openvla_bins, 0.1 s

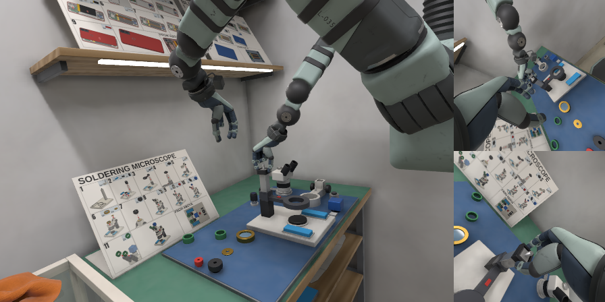R 123 61 857, 10 98 16, -76 -2 64, 18, tips 13 18 104, 13 60 105, 5 37 53, -9 36 47. L -4 -39 650, 11 98 17, -58 20 -79, 42, tips 13 -12 104, 20 -67 105, 5 -67 105, -8 -34 55. Base. Camera 420, -11 -98 -18

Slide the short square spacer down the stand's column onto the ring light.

129 128 128 128 128 128 8 128 128 128 128 128 128 128 128 128 128 128 128 128 128 128 128 128 128 135 128 128 128 128 128 128 128 128 128 128 128 128 128 128 128
